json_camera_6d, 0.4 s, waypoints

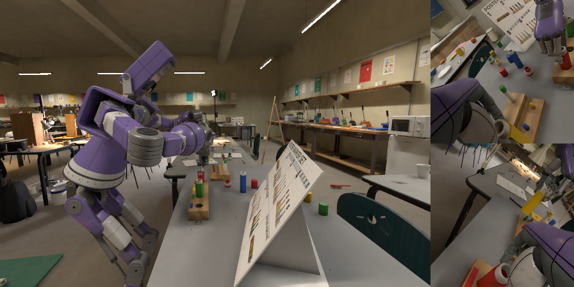R -69 135 923, 2 99 16, -1 -16 99, 27, tips 15 18 124, 15 76 126, 7 44 74, -10 40 66. L -51 26 1157, 1 99 15, -77 -8 63, 13, tips 16 -27 124, 16 -65 125, 6 -45 62, -10 -43 56. Base. Camera 1181, -1 -99 -15
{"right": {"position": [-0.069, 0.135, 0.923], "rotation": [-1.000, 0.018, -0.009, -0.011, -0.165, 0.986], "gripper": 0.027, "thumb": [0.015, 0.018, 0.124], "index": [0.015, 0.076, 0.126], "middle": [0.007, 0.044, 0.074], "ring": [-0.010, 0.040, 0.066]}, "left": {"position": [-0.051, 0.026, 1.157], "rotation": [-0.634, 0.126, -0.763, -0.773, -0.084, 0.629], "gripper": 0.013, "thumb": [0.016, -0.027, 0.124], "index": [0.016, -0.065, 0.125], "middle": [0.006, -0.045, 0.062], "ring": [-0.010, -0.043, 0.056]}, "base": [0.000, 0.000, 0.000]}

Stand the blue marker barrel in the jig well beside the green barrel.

{"right": {"position": [-0.047, 0.082, 0.911], "rotation": [-0.995, 0.003, 0.104, 0.102, -0.166, 0.981], "gripper": 0.027, "thumb": [0.015, 0.017, 0.124], "index": [0.015, 0.076, 0.126], "middle": [0.007, 0.044, 0.074], "ring": [-0.010, 0.041, 0.065]}, "left": {"position": [-0.051, 0.026, 1.157], "rotation": [-0.634, 0.126, -0.763, -0.773, -0.084, 0.629], "gripper": 0.000, "thumb": [0.018, -0.044, 0.119], "index": [0.018, -0.049, 0.120], "middle": [0.006, -0.046, 0.062], "ring": [-0.010, -0.043, 0.056]}, "base": [0.000, 0.000, 0.000]}
